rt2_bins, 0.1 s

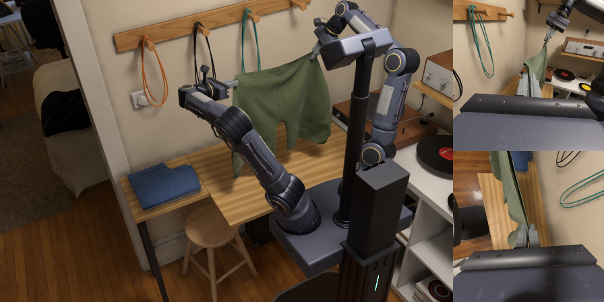R 486 -206 1355, 35 41 -85, 94 -15 31, 3. L 488 160 1348, 26 -95 -18, -97 -26 -1, 4. Base. Camera -845 779 2173, 73 -30 -62, -45 -89 -9

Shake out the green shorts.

0 136 128 140 128 128 128 253 136 128 140 128 128 128 241 128 128 128
